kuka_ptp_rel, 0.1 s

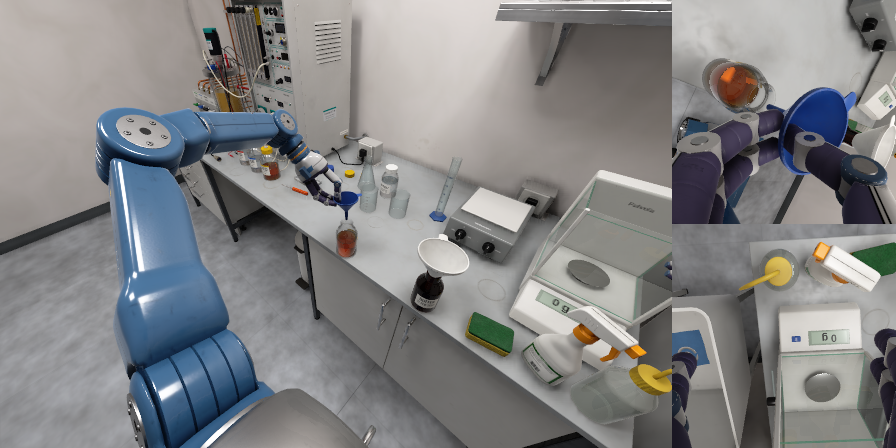R joints 136 0 45 0 -89 -90, 662 -225 336, 1 0 -100, 0 100 0, 126, tips 0 -75 146, 12 74 147, -12 74 147. L joints 157 59 77 -15 -66 94, 554 461 220, 30 -53 -79, 39 -69 61, 0, tips 0 4 145, 12 -8 147, -12 -7 146. Torso joints 656. Camera 138 58 645, 53 52 -67, 69 -72 -1

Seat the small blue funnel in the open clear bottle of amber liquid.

; hold
